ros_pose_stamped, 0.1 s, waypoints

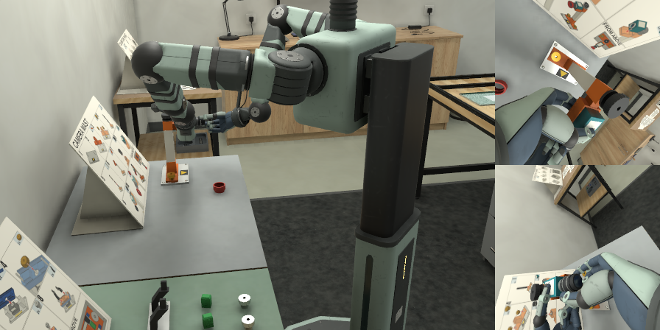R 531 18 185, 70 71 5, 55 -50 -67, 21, tips 13 16 105, 13 63 106, 5 36 62, -9 34 55. L 567 58 181, 64 -76 0, -3 -2 100, 33, tips 12 -14 104, 19 -59 106, 4 -60 105, -8 -37 47. Base. Camera -513 1085 710, 57 -71 -42, -79 -62 -3
right_pose: {position: {x: 0.5312, y: 0.0178, z: 0.1853}, orientation: {x: -0.689, y: -0.020, z: -0.525, w: 0.498}}
right_gripper: {position: 0.0211}
right_thumb: {thumb_x: 0.0127, thumb_y: 0.0158, thumb_z: 0.1050}
right_index: {index_x: 0.0129, index_y: 0.0628, index_z: 0.1056}
right_middle: {middle_x: 0.0053, middle_y: 0.0362, middle_z: 0.0621}
right_ring: {ring_x: -0.0085, ring_y: 0.0339, ring_z: 0.0554}
left_pose: {position: {x: 0.5672, y: 0.0577, z: 0.1812}, orientation: {x: 0.667, y: 0.231, z: 0.255, w: 0.661}}
left_gripper: {position: 0.0327}
left_thumb: {thumb_x: 0.0120, thumb_y: -0.0142, thumb_z: 0.1043}
left_index: {index_x: 0.0193, index_y: -0.0594, index_z: 0.1056}
left_middle: {middle_x: 0.0044, middle_y: -0.0596, middle_z: 0.1055}
left_ring: {ring_x: -0.0083, ring_y: -0.0366, ring_z: 0.0471}
base: {forward: 0.0000, left: 0.0000, turn_left: 0.000}

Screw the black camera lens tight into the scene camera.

right_pose: {position: {x: 0.5312, y: 0.0188, z: 0.1844}, orientation: {x: -0.690, y: -0.018, z: -0.527, w: 0.496}}
right_gripper: {position: 0.0209}
right_thumb: {thumb_x: 0.0130, thumb_y: 0.0153, thumb_z: 0.1049}
right_index: {index_x: 0.0128, index_y: 0.0622, index_z: 0.1056}
right_middle: {middle_x: 0.0053, middle_y: 0.0363, middle_z: 0.0617}
right_ring: {ring_x: -0.0085, ring_y: 0.0338, ring_z: 0.0545}
left_pose: {position: {x: 0.5675, y: 0.0583, z: 0.1814}, orientation: {x: 0.666, y: 0.231, z: 0.255, w: 0.662}}
left_gripper: {position: 0.0186}
left_thumb: {thumb_x: 0.0156, thumb_y: -0.0493, thumb_z: 0.0913}
left_index: {index_x: 0.0179, index_y: -0.0399, index_z: 0.0993}
left_middle: {middle_x: 0.0043, middle_y: -0.0425, middle_z: 0.0992}
left_ring: {ring_x: -0.0083, ring_y: -0.0367, ring_z: 0.0471}
